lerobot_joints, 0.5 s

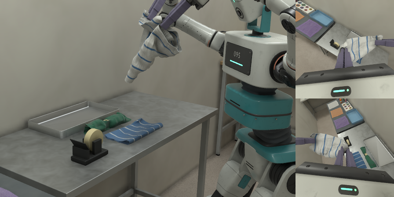R joints 116 36 -56 98 -85 98 61, 471 -100 1298, 57 38 -73, 23 -93 -30, 10. L joints 143 40 -94 97 -66 76 57, 472 86 1297, 57 -37 -74, -23 -93 29, 3. Torso joints 335. Base. Camera 921 1409 1446, -28 -92 -28, -96 28 3
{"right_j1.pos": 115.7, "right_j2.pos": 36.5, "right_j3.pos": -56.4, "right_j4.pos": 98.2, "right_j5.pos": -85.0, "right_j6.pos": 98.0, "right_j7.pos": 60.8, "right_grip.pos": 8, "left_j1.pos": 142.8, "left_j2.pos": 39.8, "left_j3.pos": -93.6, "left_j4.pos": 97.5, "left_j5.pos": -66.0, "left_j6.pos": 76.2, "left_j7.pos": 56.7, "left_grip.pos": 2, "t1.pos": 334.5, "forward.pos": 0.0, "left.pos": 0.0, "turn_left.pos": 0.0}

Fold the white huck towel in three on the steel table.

{"right_j1.pos": 115.9, "right_j2.pos": 36.4, "right_j3.pos": -56.4, "right_j4.pos": 98.2, "right_j5.pos": -84.9, "right_j6.pos": 98.2, "right_j7.pos": 60.9, "right_grip.pos": 4, "left_j1.pos": 142.7, "left_j2.pos": 40.1, "left_j3.pos": -93.4, "left_j4.pos": 97.8, "left_j5.pos": -66.2, "left_j6.pos": 75.8, "left_j7.pos": 56.3, "left_grip.pos": 0, "t1.pos": 334.5, "forward.pos": -6.8, "left.pos": 1.6, "turn_left.pos": -18.0}
